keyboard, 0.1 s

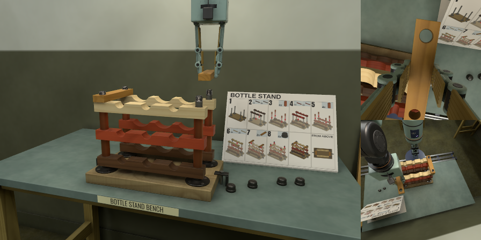R 102 50 1001, 1 100 2, 97 0 -22, 39. Base. Camera 412, 0 23 97, 100 0 0

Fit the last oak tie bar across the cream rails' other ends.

> a4 f1 s22 x10
